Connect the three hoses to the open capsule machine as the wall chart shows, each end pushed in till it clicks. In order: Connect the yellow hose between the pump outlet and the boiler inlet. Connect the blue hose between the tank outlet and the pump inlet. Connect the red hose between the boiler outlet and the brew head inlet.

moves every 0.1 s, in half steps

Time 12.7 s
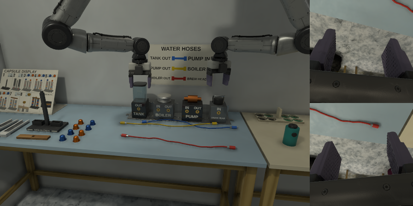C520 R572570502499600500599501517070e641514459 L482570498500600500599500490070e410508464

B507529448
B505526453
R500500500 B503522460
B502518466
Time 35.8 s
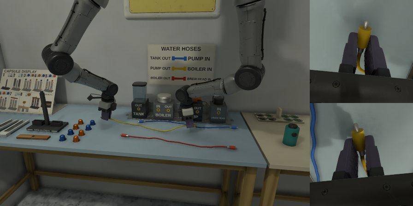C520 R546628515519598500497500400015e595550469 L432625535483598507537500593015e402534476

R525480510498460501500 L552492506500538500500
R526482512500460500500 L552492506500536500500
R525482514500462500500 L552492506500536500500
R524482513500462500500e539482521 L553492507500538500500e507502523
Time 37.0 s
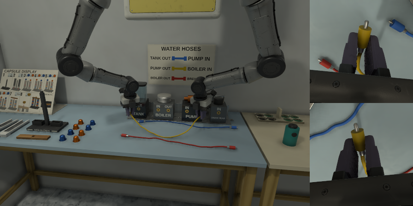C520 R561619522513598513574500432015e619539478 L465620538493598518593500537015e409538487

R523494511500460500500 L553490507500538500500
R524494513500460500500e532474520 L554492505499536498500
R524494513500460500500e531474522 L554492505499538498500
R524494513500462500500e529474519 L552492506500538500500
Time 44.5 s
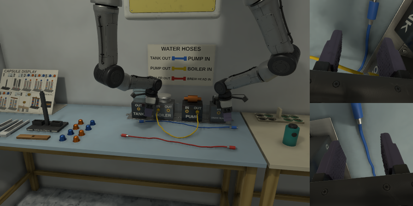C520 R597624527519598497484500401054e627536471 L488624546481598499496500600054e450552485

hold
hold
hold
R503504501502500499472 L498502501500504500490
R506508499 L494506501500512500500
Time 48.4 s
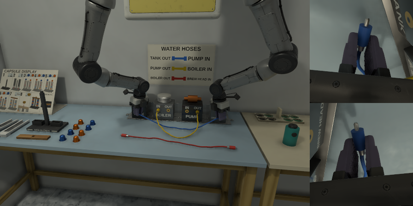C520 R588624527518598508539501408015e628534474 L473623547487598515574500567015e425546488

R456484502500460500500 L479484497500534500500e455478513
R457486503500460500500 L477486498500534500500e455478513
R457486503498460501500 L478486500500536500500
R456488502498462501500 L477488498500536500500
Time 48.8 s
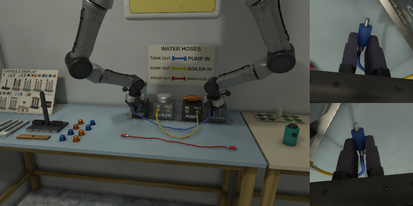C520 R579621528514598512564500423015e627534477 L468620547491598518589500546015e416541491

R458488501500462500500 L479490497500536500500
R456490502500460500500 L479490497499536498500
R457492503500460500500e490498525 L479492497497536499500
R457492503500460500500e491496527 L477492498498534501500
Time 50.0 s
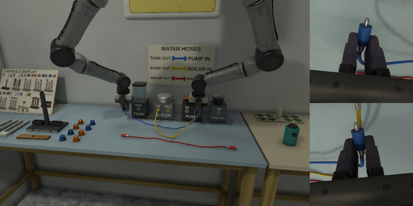C520 R556617529503598519599501483015e620535488 L457617545503598519599500484015e400529495

hold
hold
hold
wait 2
R491500504 L513502498
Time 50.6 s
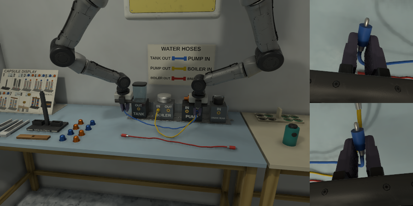C520 R556617529502598519599501483015e620535488 L457617546503598519599500484015e399529495

R478502509 L527504500500502500500
R460504518499498498500e463510525 L544506503
R448508526e451512531 L555510508
R452516533e448514530 L556516515
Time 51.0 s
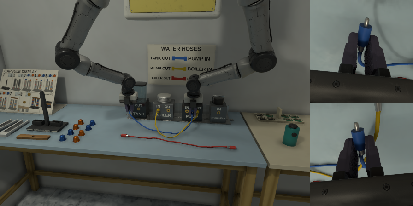C520 R549618532503598518599500484015e614537492 L465618546503598519599500483015e405533497

R464522536 L546522520
R481522534 L529524523
R492518533 L518518527
R501510529 L510510529
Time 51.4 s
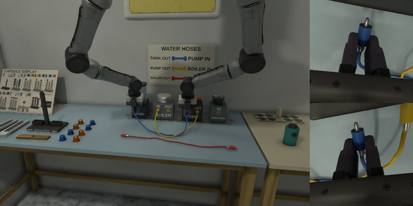C520 R544623539503598518599500484015e606539496 L472623551503598519599500483015e413537500

R503502525 L505504524
R504500522 L504500522
R504500522 L504498521e506496517
R503498525500500500500 L506498526502500499500e507496519
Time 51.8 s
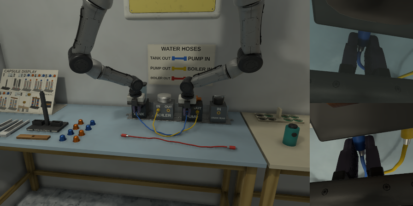C520 R544623543503598518599500484015e604538499 L473623554503598518599500484015e416537503

R505496529 L506496530
R506496530 L506496530
R505496533 L507494532
hold
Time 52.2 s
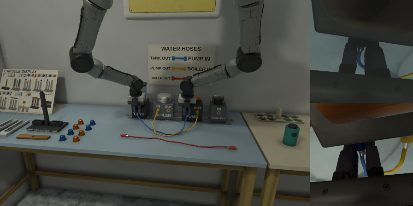C520 R545623545503599517599500484015e604538500 L473623556502598518599500484015e417537505

R504496522 L504496522
R503498510 L503498510
R499500498 L502498499
R500500496 L500500496
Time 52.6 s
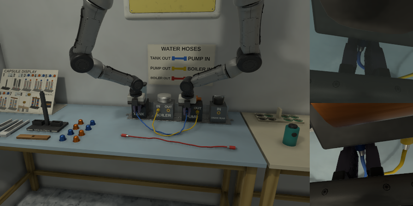C520 R545623545503598518599500484015e604538499 L473624556503598518599500483015e416537504

hold
hold
R500500496500500500512 L500498496500500500512
hold
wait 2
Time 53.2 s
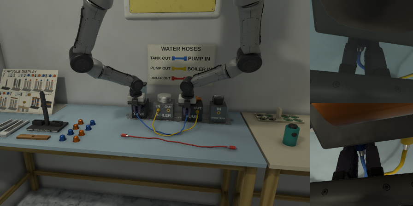C520 R545623545503598518599500484015e604538499 L473624556503598519599500484016e416537503

hold
hold
hold
hold
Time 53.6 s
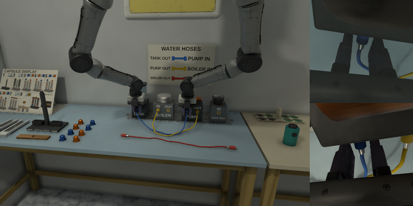C520 R545623544503598518599500484027e604538498 L473623555503598519599500484027e416537503

hold
L501500502
R499494498 L499496498
R499484494 L499484494
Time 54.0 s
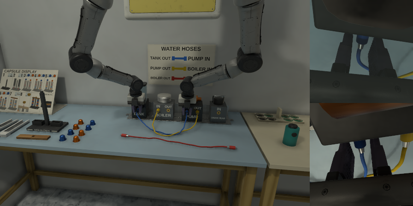C520 R545622544503598518599500484027e604538498 L473623555503598519599500484027e415537503

R501474484500504500500 L497474486500498500500
R503468474500510500500e524494490 L497468477500492500500
R513474462500518500527 L497474468500484500527
R520486454500528500500 L496486464500476500500
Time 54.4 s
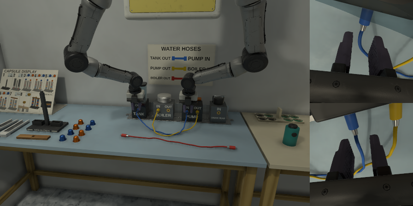C520 R546617538504598518597500475027e609537496 L472617550502598520600500491027e411536500

R525498447500536500500 L497498462500470500500
R527506446500538500500 L497506459500466500500
R530508447500540500500 L497508459500464500500
R529508446499540498500e517508454 L497508459500466500500
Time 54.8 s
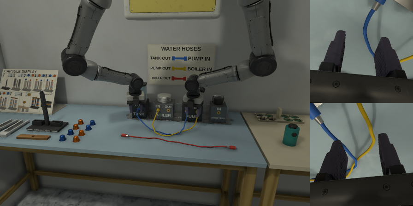C520 R552618527509598516586500449052e613540485 L472618542497598519599500516050e412538492

R529506446500540500500e518506455 L495506458500466500500
R528506448500540500500 L496506460500466500500
R529508446500540500500 L496506460500464500500e505508466
R528508444500540500500 L497508459500464500500
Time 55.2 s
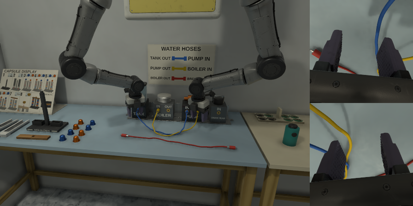C520 R558619515513598512568500427054e617541475 L471619533492598518592500540054e413540484

R529508446500540500500 L496508460500466500500
R529508446500540500500 L497508459500466500500
R527508446499540498500 L497506459500466500500
R529508446499540498500e514496455 L496506460500466500500
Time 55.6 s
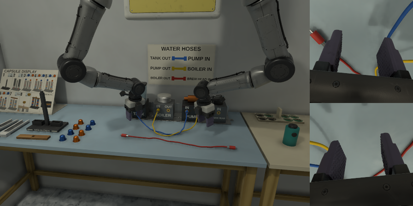C520 R564621504517598507544499410054e620541464 L470620525488598515579500562054e414542475

R527506446502538499500 L496506460500466500500
R529506446502538499500 L497506459500464500500
R528508444500540500500 L497508457500464500500
R527508446500540500500 L497508459500466500500
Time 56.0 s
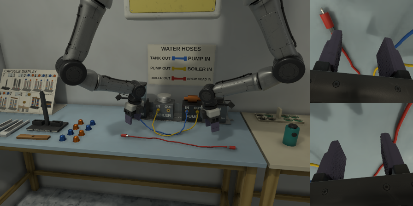C520 R569622493518598503516500401054e622540454 L469622516485598512560500580054e417543466

R527506446500540500500 L497508459498466501500e512502465
R529506446500540500500 L497506459498466501500
R527508446500540500500 L496506460500466500500
R525508447499538498500e502488445 L496506460500468500500
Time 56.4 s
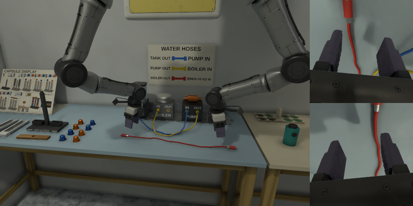C520 R575624481518598498487500401054e624537443 L469623508483598507539500592054e420543458

R521504456499530498500e495490445 L497506468501472502500
R514502469500522500500e492494453 L500504478501480502500
R508502485500512500500e493496472 L500502487500488500500
R504502494500506500500
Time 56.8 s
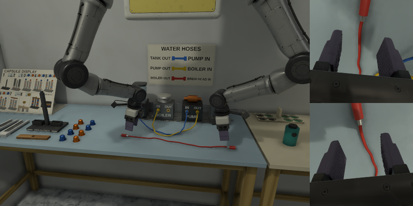C520 R578624476518598495474500404054e623536434 L468624503481598505527500596054e422543453

hold
hold
R500500500
R502504499500498500472 L496504502500500500472
R508512498e496502493 L490512503
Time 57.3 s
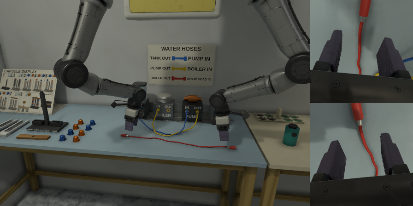C520 R578624476518598495474500404054e623536434 L468624504482598505527500596054e422543453

R518522496e490502485 L482524504
R525534492500498500500e490502485 L474534506500498500500
R526538494502496499500 L473540509
R521538496 L479538508
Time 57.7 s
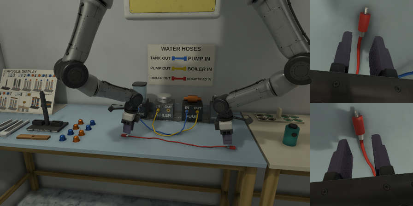C520 R582631474518598495475500403027e621536432 L463631505481598505526500597026e421543454

R513532498 L488534504
R505528497 L496528500
R502522499 L499522498
R500516500 L500516500
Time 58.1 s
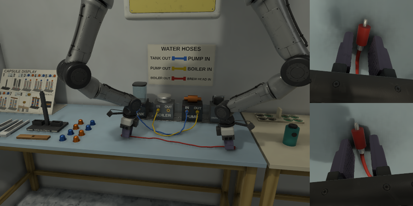C520 R584637474519598496475500403026e619538432 L462637505481598505526500597026e423544456

R500510500 L500510500
R500504500
R500502500500500500474 L500502500500500500475
hold
hold
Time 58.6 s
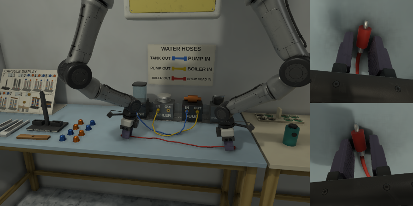C520 R584638474519598495476500403025e619538433 L462638505482598505526500597025e424545456

hold
hold
hold
hold
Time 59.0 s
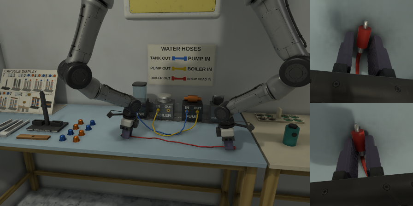C520 R584638474518598495476500403014e619538433 L462638505482598505526500597020e424545456

hold
hold
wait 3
R500492500 L499494498
R501482502500498500500 L500484500e487494502
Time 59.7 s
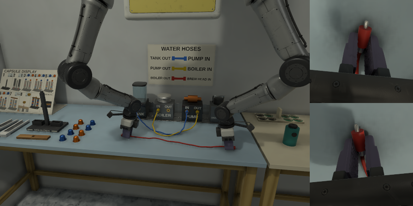C520 R584637474519598496476500403014e619538433 L462637505482598505526500597014e424545456

R504472507500492500500 L505472506500506500500
R506466517500484500500 L513464513500514500500
R511466526500476500500 L522466518500522500500
R512472534500468500500e532488529 L528472524500530500500
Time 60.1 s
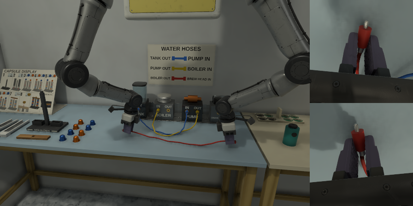C520 R585631477519598498486500401014e623535433 L464631507482598506534500594014e421544457

R515476539500462500500 L529476528500534500500
R514478542500460500500 L532478529500534500500
R514480538500462500500 L534480528500534500500
R512482539500462500500 L533480526500536500500
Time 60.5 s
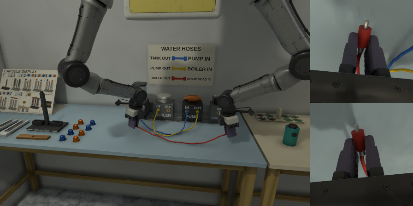C520 R588626485519598503514500401014e629533440 L471626513484598511556500583014e421544463

R513482540500462500500 L532482529500536500500
R513482540500460500500 L531484527500534500500e499502538
R515484539500460500500 L534484528499534498500
R513486540500462500500 L532484529499534498500
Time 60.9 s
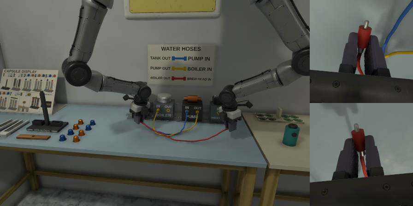C520 R591622493517598508541500409014e634530446 L478623519487598514575500566014e421545471

R513486540500462500500e523484538 L532486529500534500500
R512486539500462500500 L531488527500534500500
R515488539500462500500 L533488526500536500500
R512490539498462501500 L533490526500536500500
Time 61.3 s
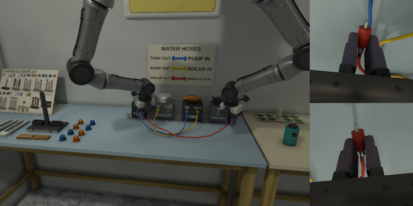C520 R594620502515598513565500424014e639527453 L485620524492598517590500544014e422546478

R512492539500460500500 L533490526500534500500
R515492539500460500500 L534492528499534498500
R514492538500462500500 L531492527499534498500
R512492539500462500500 L531494527500534500500e509498545
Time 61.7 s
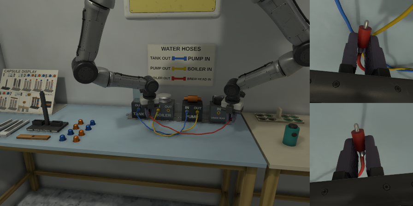C520 R597618510510598516583500445014e642524459 L491618530496598518598500521014e425546486

R512494539500460500500 L533496526500536500500
R513496540500462500500 L534496528500534500500
R511498537500464500500 L532496524500534500500
R511498535500466500500 L529498523500530500500
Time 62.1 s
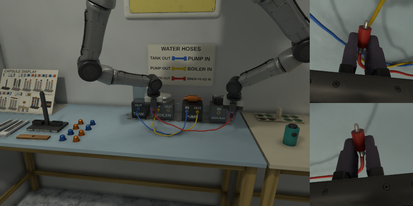C520 R599617518506598519595500470014e644522465 L498617535501598519600500496014e428545494

R509498527500472500500e507486528 L522498518500524500500
R506498517500482500500 L514498511500516500500
R504500507 L504500504
hold
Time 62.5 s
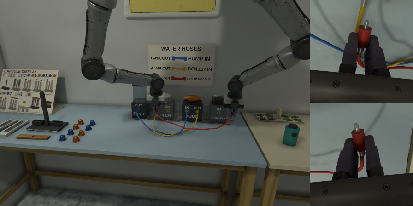C520 R600617522503598519599500484014e645520469 L502617538503598519599500483014e430545498

R500500500500500500500 L500500500
hold
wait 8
R489502505 L512500501
R476502510 L526502503
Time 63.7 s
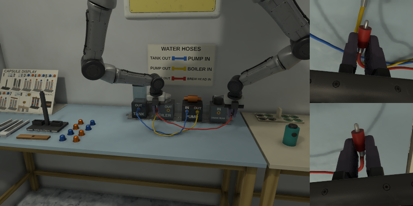C520 R600617522503598519599500484014e644520470 L502617538503598519599500484014e430545498

R459504520498500501500 L545504505
R449508528 L557510507
R453518532 L556516515
R465524533 L545520523
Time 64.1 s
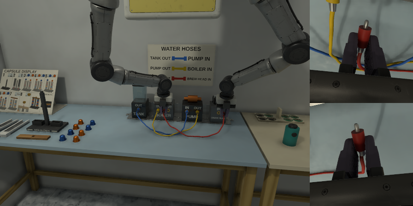C520 R591619527503598518599500484014e638526474 L513619540503598519599500484014e441547500

R481522534 L529522528
R492518533 L517518530
R501510529 L510510529
R503504525 L505502524
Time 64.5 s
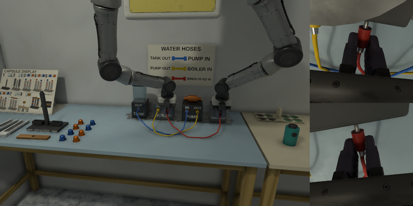C520 R588623534503598518599500484014e633529479 L517623546503598519599500484014e448547503

R504498522 L503500523e505494520
R504498521 L502498521
R503498525 L505496524
R506496530 L506496530
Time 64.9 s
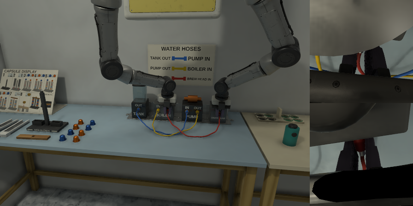C520 R589623536503598517599500484014e632529481 L517623548503598518599500484014e449546506

R506496530e498496519 L506496530
R505496533 L507496532
hold
R504496522 L504496522
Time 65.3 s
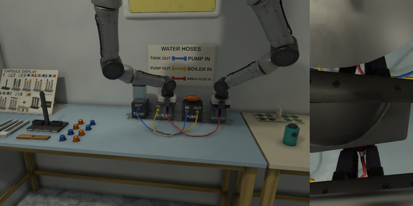C520 R589623538503599517599500484014e632528483 L518623549502598517599500484014e450546507

R501498511 L503498510
R499500498 L502500499
R500500496 L500500496
hold
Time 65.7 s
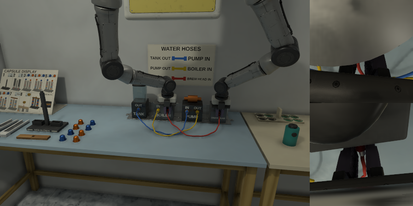C520 R589623538503598518599500484014e633529482 L518623549503598519599500484014e449547506

hold
R500500496500500500512 L500500496500500500512
hold
hold
hold
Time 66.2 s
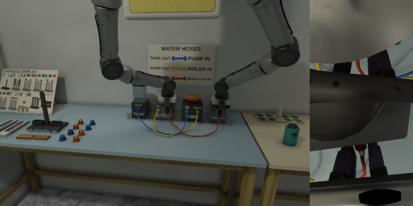C520 R589623537503598518599500484025e633529481 L518623549503598519599500484026e449547506

L500500500
hold
R500498500 L500498500
R498490496 L500490496
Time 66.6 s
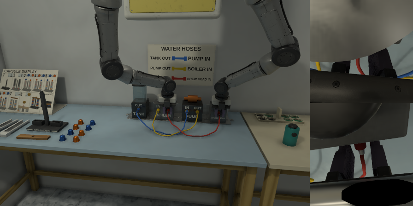C520 R589623537503598518599500484026e633529481 L518623549503598519599500484026e449547506

R500478491 L497478490
R502460477 L491460478
R504444462500500500540 L485446465500500500540
R506436445500500500540 L473436451500500500540
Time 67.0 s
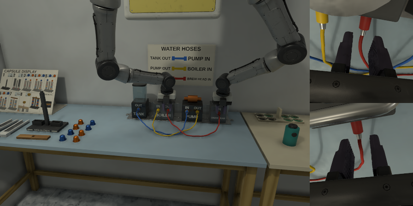C520 R589615533503598519599500484026e638525477 L516615545503598519599500484026e443547503

R512432429500500500540 L466430441500500500540e435494477
R517430422500500500540 L460430433500500500539
R518428420500500500535 L459430431
R517430422e548442458 L457432432
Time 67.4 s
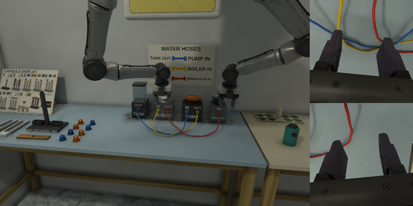C520 R592601518503598519599500484053e649516467 L508601532504598519599500483058e430545497

R515436428 L460436437
R514452446 L470452452
R508468462 L480468468
R505486482 L490486485
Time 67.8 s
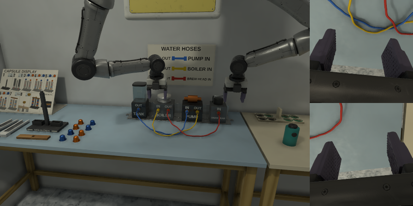C520 R595590506503598519599500484070e656506461 L502590521504598519599499484070e421543492

R501496493
hold
L500500500
hold
